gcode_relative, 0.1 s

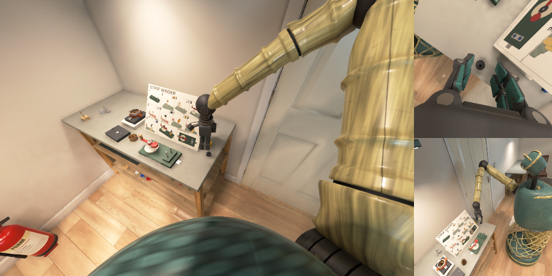R 613 -106 100, 2 2 -100, 96 -27 1, 46. Base. Camera 129 -17 635, 69 -14 -71, -20 -98 0

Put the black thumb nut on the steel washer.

G91 G1 X-1.3 Y-3.8 Z-11.5 A-0.1 B0.3 C0.4 S46.3
